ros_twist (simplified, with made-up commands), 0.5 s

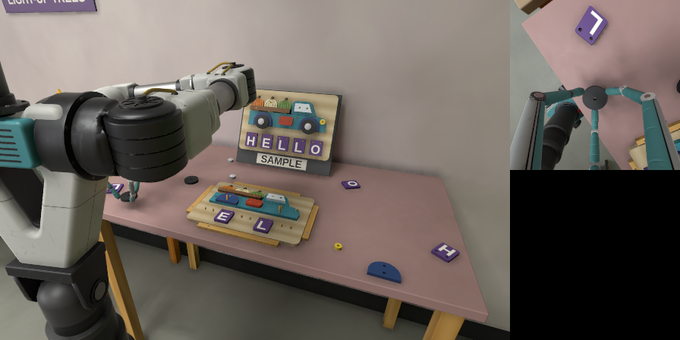R 382 94 45, 0 0 -100, 32 -95 0, 48, tips 0 -31 199, 26 15 199, -26 15 199. Base. Camera -341 -427 546, 87 14 -47, 15 -99 -1

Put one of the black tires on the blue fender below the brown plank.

twist: {linear: {x: 0.026, y: -0.213, z: 0.038}, angular: {x: 0.00, y: 0.00, z: 0.00}}
gripper: {position: 0.033}
thumb: {thumb_x: 0.000, thumb_y: 0.000, thumb_z: 0.000}
index: {index_x: 0.000, index_y: 0.000, index_z: 0.000}
middle: {middle_x: 0.000, middle_y: 0.000, middle_z: 0.000}
cmd_vel: {linear: {x: 0.000, y: 0.000}, angular: {z: 0.000}}
